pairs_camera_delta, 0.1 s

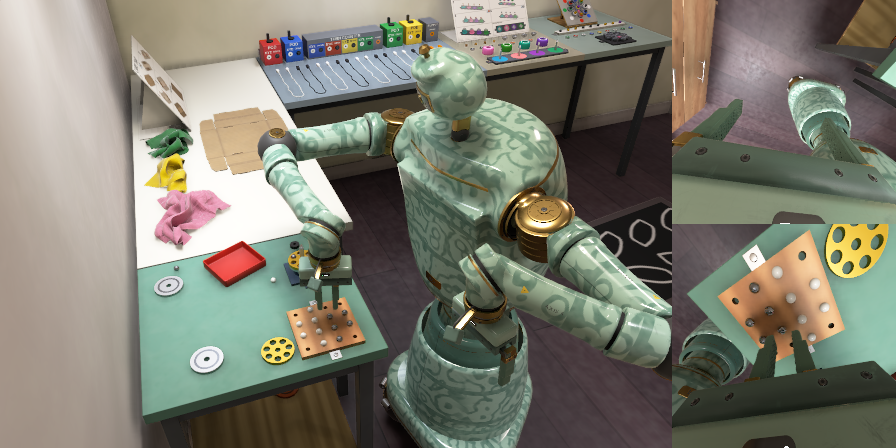R -19 177 1228, 3 80 59, -100 3 1, 23. L 262 238 994, 11 78 62, -50 -50 71, 110. Base. Camera 924, -4 -81 -59

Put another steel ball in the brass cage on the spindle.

R: position x=+2 y=+5 z=-1 rotation rx=-0.3 ry=-0.1 rz=-0.2 | L: position x=+0 y=+0 z=+0
